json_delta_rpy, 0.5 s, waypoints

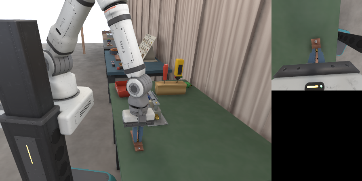R -108 -390 878, 0 1 -100, -32 95 1, 8. Base. Camera -617 -439 1310, 91 11 -41, 12 -99 2

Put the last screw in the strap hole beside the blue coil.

{"arm": {"position": {"x": 130.4, "y": -9.5, "z": 76.7}, "rotation": {"roll": -0.1, "pitch": 0.4, "yaw": -0.1}, "grip": 0.00}, "base": {"forward": 0.2, "left": 0.0, "turn_left": 0.0}}
